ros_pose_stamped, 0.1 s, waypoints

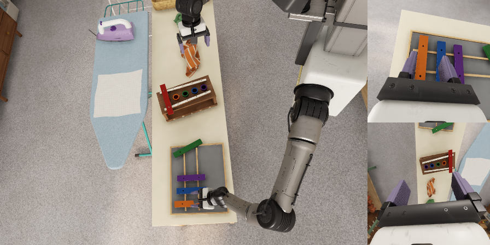R 515 69 600, -6 25 -97, 82 57 10, 94. L 407 614 105, 79 26 -56, 31 -95 0, 50. Base. Camera 190 682 1483, 27 -30 -92, -93 -32 -17
right_pose: {position: {x: 0.5151, y: 0.0692, z: 0.6004}, orientation: {x: -0.454, y: -0.881, z: -0.101, w: 0.084}}
right_gripper: {position: 0.0940}
left_pose: {position: {x: 0.4071, y: 0.6143, z: 0.1050}, orientation: {x: -0.871, y: -0.139, z: -0.466, w: 0.073}}
left_gripper: {position: 0.0501}
base: {forward: 0.0000, left: 0.0000, turn_left: 0.000}

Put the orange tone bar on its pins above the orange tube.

right_pose: {position: {x: 0.5151, y: 0.0690, z: 0.6003}, orientation: {x: -0.455, y: -0.881, z: -0.100, w: 0.084}}
left_pose: {position: {x: 0.3999, y: 0.6244, z: 0.0866}, orientation: {x: -0.869, y: -0.152, z: -0.465, w: 0.080}}
base: {forward: -0.0003, left: 0.0003, turn_left: 0.000}
